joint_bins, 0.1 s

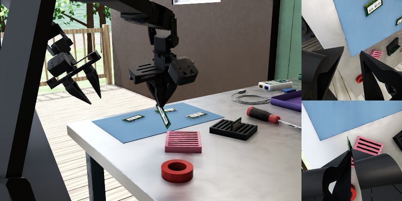R joints 42 25 76 7 66 127, 430 -102 101, 9 23 -97, 99 4 11, 3. L joints 69 15 96 -27 51 -30, 300 44 99, 46 -19 -87, 80 -34 49, 30. Camera 101 -770 313, 40 88 -26, 91 -42 -2

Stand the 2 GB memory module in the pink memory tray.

132 130 126 113 131 117 0 128 128 128 128 128 128 116
